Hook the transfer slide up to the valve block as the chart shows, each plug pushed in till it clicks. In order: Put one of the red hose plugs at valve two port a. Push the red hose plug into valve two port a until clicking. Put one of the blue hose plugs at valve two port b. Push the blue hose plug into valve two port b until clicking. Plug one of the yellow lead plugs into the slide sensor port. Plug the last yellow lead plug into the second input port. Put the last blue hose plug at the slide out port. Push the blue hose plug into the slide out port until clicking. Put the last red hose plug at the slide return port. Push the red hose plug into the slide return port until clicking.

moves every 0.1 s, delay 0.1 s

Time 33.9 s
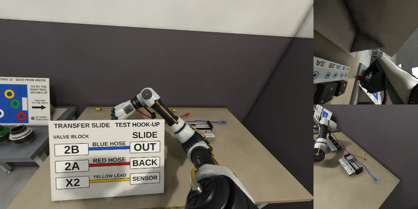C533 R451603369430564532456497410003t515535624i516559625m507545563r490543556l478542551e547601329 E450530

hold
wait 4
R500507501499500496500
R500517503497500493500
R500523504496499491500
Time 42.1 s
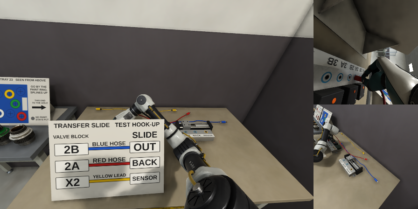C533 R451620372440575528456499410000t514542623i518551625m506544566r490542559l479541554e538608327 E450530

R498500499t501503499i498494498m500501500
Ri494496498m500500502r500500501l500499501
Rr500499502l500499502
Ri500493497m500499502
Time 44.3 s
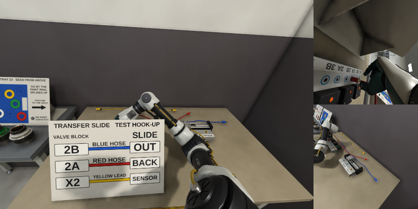C533 R457614369440574529456499410010t515529624i515564625m506544574r490540566l478539559e549602328 E450530

hold
hold
R508486495500503501500t500496500i500505500
R515473490498506501500
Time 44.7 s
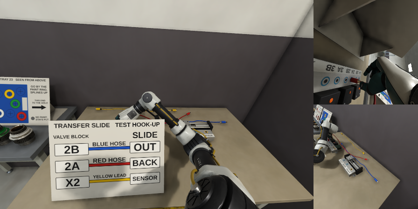C533 R458613369440574529455498411011t515528624i515565625m506544574r490540566l478539559e552601328 E450530

R520466490494509499500
R518469494490512497500
R515473501488514497500t500499500
R513476506487515497500
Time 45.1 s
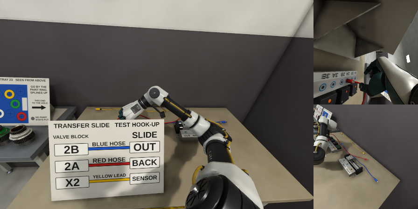C533 R465603367445578530444492418016t515525624i515569625m506544574r490540566l478539559e563589330 E450530

R512479511486515497500
R512480514486515497500
R511481515487515498500
R511481515487515499500
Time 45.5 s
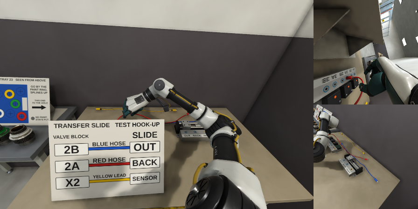C533 R471594372455586524426479436016t515525624i515569625m506544574r490540566l478539559e568577331 E450530

R511482515487515499500
R511483516487515499500
R511483516486515500500
R511484517486515500500
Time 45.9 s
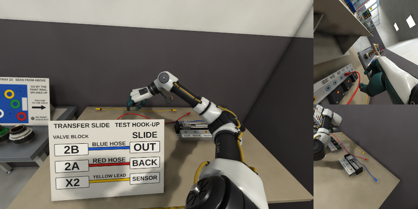C533 R475588378460590517415470457016t515525624i515569625m506544574r490540566l478539559e570573331 E450530

R511485517487515500500
R510486516487515500500
R510487515487515501500
R510488515486515501500
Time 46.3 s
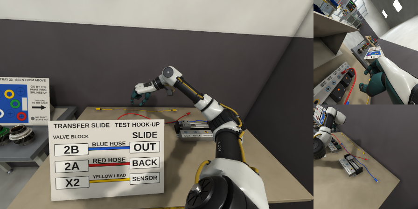C533 R479583385462592508409464481016t515525624i515569625m506544574r490540566l478539559e570571332 E450530

R509490515486515501500
R507491514487515501500
R506493514487515501500
R505495514487516501500
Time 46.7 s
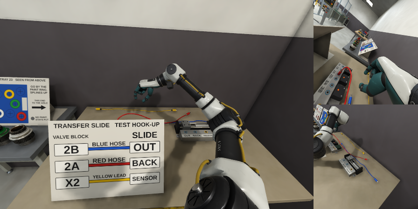C533 R483580391461592498408461508016t515525624i515569625m506544574r490540566l478539559e569571332 E450530

R503499512487515501500
R502501512488516501500
R501504512488516501500
R499507512488517501500
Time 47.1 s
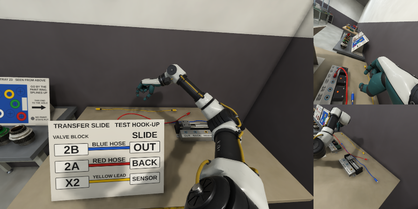C533 R484581396458590491413464534016t515525624i515569625m506544574r490540566l478539559e569572332 E450530

R497510510489517500500
R496513510490517500500
R495516509490517500500
R495519508490518501500
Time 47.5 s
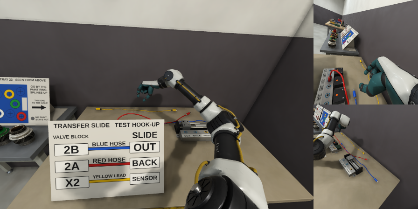C533 R482587401455589487424470558016t515525624i515569625m506544574r490540566l478539559e568575332 E450530

R496520507491518501500
R498520507492518502500
R499521506492518502500
R501522506491518503500
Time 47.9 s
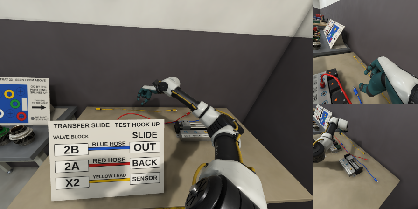C533 R481595404450586488441477578016t515525624i515569625m506544574r490540566l478539559e570578330 E450530

R503522505491519503500
R504521505491518504500
R505521504491518505500
R506522503491518506500
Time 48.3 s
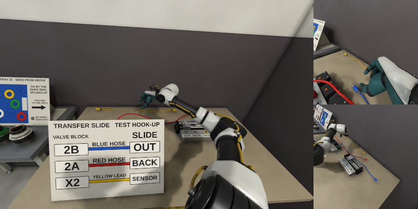C533 R482604407443582490463485592016t515525624i515569625m506544574r490540566l478539559e572580328 E450530

R507524501491517507500
R507527500491516507500
R505532499492515508500
R503535498492514507500
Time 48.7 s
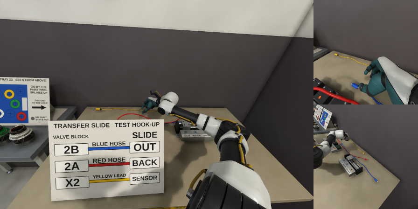C533 R484615408434575495485494599016t515525624i515569625m506544574r490540566l478539559e575583325 E450530

R498534496494510505500
R493528495496505503500
R492516496
R496506497
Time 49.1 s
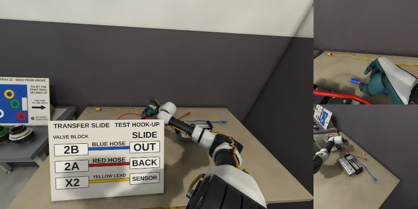C533 R483626407430571496495500600016t515525624i515569625m506544574r490540566l478539559e572595321 E450530

hold
hold
hold
R494504500500501500500
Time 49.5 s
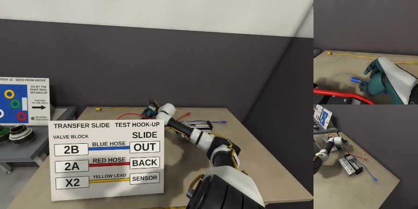C533 R483627407430571496495500600016t515525624i515569625m506544574r490540566l478539559e570597321 E450530

R487511502
R482515501
R482514500
R485513498
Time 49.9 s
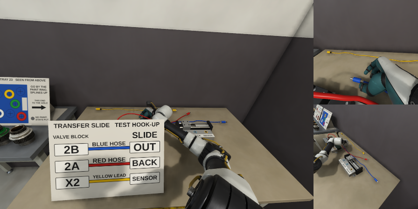C533 R477633407430571497495500600016t515525624i515569625m506544574r490540566l478539559e561608319 E450530

R488511498
R492508498
R494505498
R498503498
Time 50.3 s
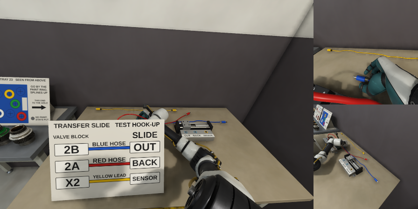C533 R474637407430571497495500600016t515525624i515569625m506544574r490540566l478539559e556612318 E450530

R499501498
hold
Rt499505500i500496500
hold
hold
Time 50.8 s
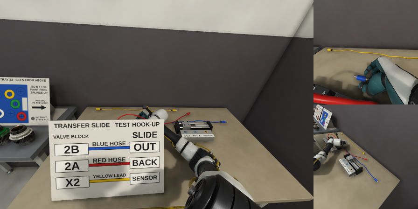C533 R473637407430571497495500600015t516526624i515568625m506544574r490540566l478539559e555613317 E450530

Rt499505500i500496500
Rt498504500
Rt498504500i500495500
Rt498505500i500495500
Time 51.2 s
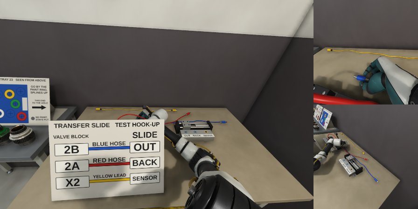C533 R473637407430571497495500600007t517532625i516564626m506544574r490540566l478539559e555613317 E450530

Rt498505500i500495500
Rt498501500
Rt499509497i501491497m500500499r500500499
Rt500517493i503483493m500500497r500500497l501500497
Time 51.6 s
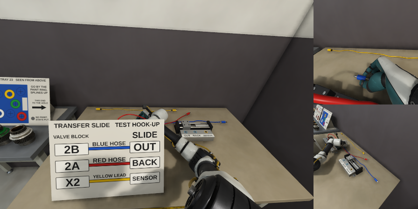C533 R473637407430571497495500600004t517533625i516561626m506544574r490540566l478539559e555613318 E450530

Rt501524490i504478490
R500499499i503479491m500500497r500500497
R500494499m500500497r500500497l501501498
R500487499m500500497l501501498
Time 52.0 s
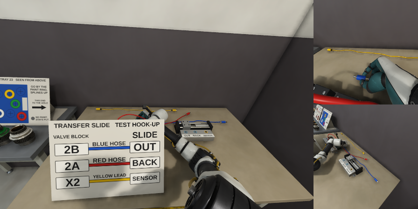C533 R473637407430571497495500600002t517535624i515559625m507544570r491540563l479539556e555613318 E450530

R500479499t501520493i503483494m500500497r500500497l500501498
R500476498500500500500t500513496i502489497m500500497l500500498
R500482498t500510497i501491497m500500497r499500497l500500498
R500491498i502490497m500500497l500500498
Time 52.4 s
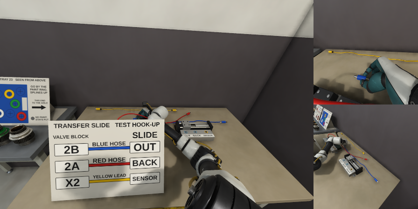C533 R473630407430571497496500600002t516535624i515560626m507544567r491540559l479540554e557610319 E450530

Rm500500497r500501498l500501498
Rm500501498
hold
Rm500501499r499501499l500501499
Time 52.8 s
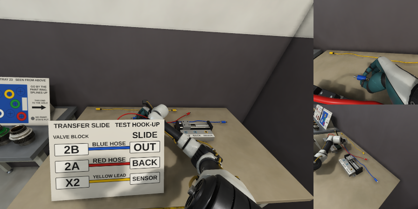C533 R473629407430571497496500600003t516535624i516560626m507545563r491541557l479541551e557609319 E450530

hold
hold
R499483499t501512496i501488496r500502500
R498467500t502515495i502485495
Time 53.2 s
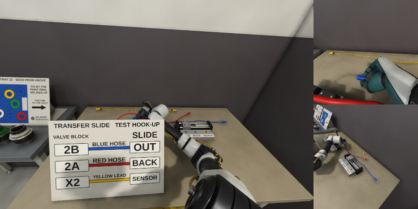C533 R473629407430571497496500600003t516535624i516560626m507545563r490541556l478542551e557609320 E450530

R497455500502497498500t502517494i502483494
R496458499503493495500t502515495i502485495r500501499
R494463498505489493500
R494469498507486491500
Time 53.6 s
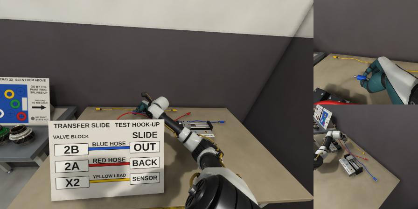C533 R472614407433574495490498599003t516535624i516560625m507545563r490543556l478542551e556602325 E450530

R495475498508484490500
R495476497508483491500
R494478496508483491500
R494479495509484492500
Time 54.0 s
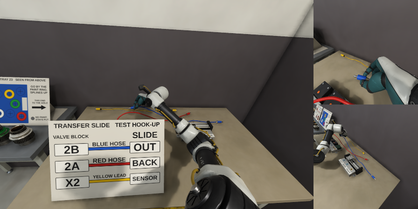C533 R470605407444582489468491594003t516535624i516560625m507545563r490543556l478542550e550599329 E450530

R494480495509484492500
R494480494509483493500
R494481494509483493500
R494482493510483493500
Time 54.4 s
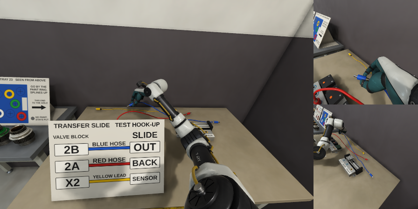C533 R468598405456589488447485583003t516535624i516560625m507545563r490543556l478542550e544597333 E450530

R495483492510483494500
R495485491510483495500
R495486491510483495500
R495486490510482495500
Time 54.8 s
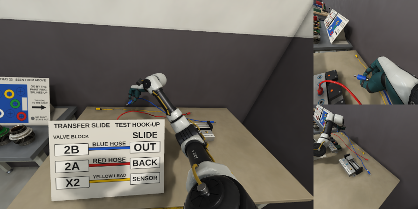C533 R467593403466594491428479566003t517535624i516560625m507545563r490543556l478542550e539594335 E450530

R495487490510483496500
R495488489510483496500
R496490488511483497500
R496490487511482497500
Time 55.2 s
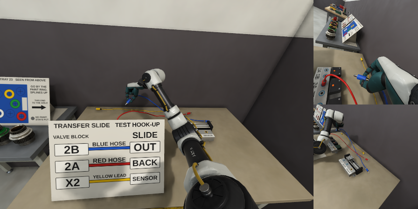C533 R465589400472596496415477547003t517535624i516560625m507545563r490543556l478542550e536593336 E450530

R497491487511483498500
R497491487511483498500
R497493487511483498500
R497494487511483499500
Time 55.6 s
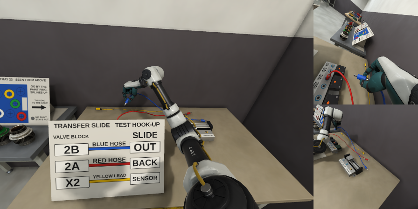C533 R464586395475597506405475519003t517535624i516560625m507545563r490543556l478542550e535591336 E450530

R497495486511483500500
R498495486511483500500
R498495486511483500500
R498496486511483501500
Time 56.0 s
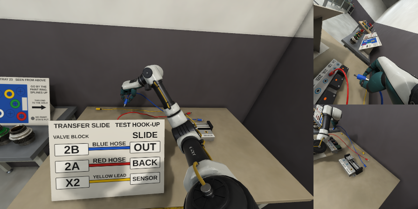C533 R463585391474595514404475492003t518535624i516560625m507545563r490543556l478542550e536591337 E450530

R499497486511483501500
R499497486512483502500
R499497486512483502500
R499498486511483503500
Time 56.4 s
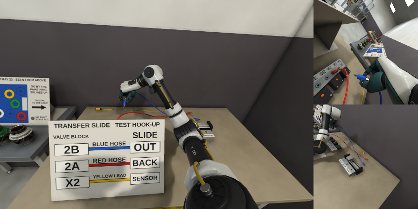C533 R462584387468592523409476467003t518535624i516560625m507545563r490543556l478542550e539591336 E450530

R499499486511484503500
R500500487512484503500t499515495
R500500487512484504500
R501501487512484504500
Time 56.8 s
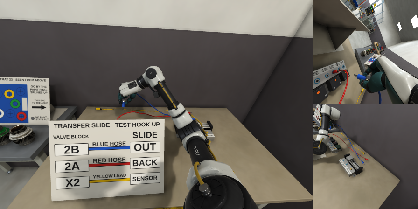C533 R461584382459586529420480444003t518535624i516560625m507545563r490543556l478542550e543590336 E450530

R501501487511484505500
R500502487512484505500
R500502487512484506500
R500506484511485506500
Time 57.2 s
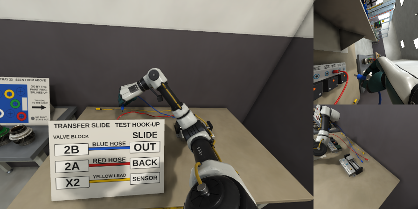C533 R461585378446578532435486425003t518535624i516560625m507545563r490543556l478542550e549589335 E450530

R500518475509488505500
R499532467507491503500
R499545472505493502500
R499550485504494503500t498519493i503482492
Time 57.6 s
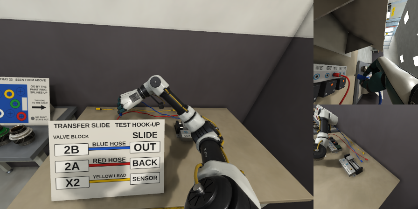C533 R460594368437571532448492415003t518535624i516560625m507545563r490543556l478542550e561589331 E450530

R499548502503495503500t499522492i504478491
R499542511503496502500t498515495i502485495
R498531515t499517494i503484494
R499521513501498500500
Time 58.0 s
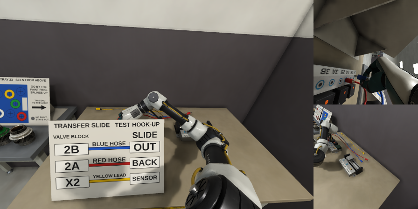C533 R460613369433568530454494411003t516535624i516560625m507545563r490543556l478542550e559597327 E450530

R499510508501499500500t500517494
Rt500515495i502485494
hold
Rt501515495
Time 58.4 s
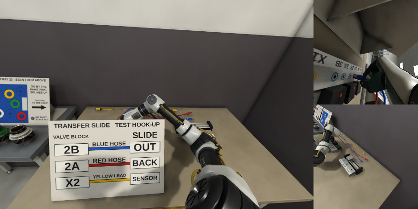C533 R459617372432567530455494411003t516535624i516560625m507545563r490543556l478542550e556600327 E450530

hold
hold
hold
hold
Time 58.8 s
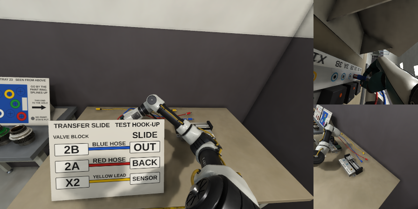C533 R459617372432567530455495411003t516535624i516560625m507545563r490543556l478542550e556600327 E450530

hold
hold
hold
hold
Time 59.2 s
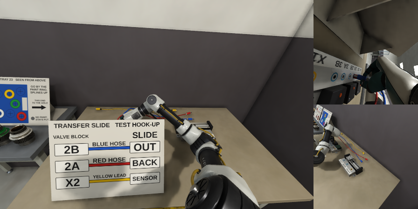C533 R459617372432567530455495411003t516535624i516560625m507545563r490543556l478542550e556600327 E450530

hold
hold
hold
hold
hold
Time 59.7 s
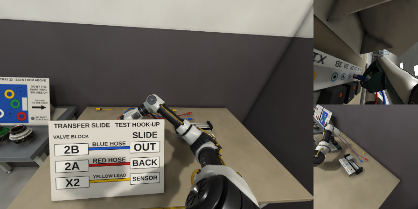C533 R459617372432567530455495411003t516535624i516559625m507545563r490543556l478542550e556600327 E450530

hold
hold
hold
hold
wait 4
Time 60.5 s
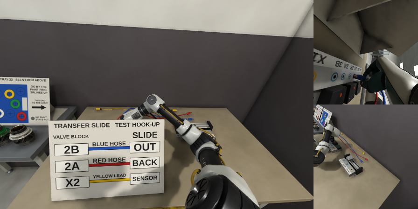C533 R459617372432567530455495411003t516535624i516559625m507545563r490543556l478542550e556600327 E450530

hold
hold
hold
hold
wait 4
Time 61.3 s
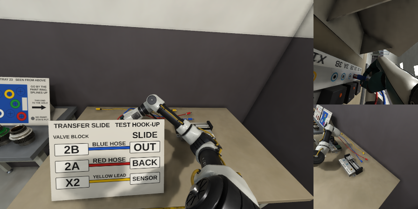C533 R459617372432567530455495411003t516535624i516559625m507545563r490543556l478542550e556600327 E450530

hold
hold
hold
hold
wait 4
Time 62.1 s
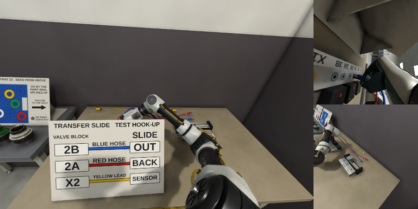C533 R459617372432567530455495411003t516535624i516559625m507545563r490543556l478542550e556600327 E450530

hold
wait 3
Rt501516494i502486495
hold
hold
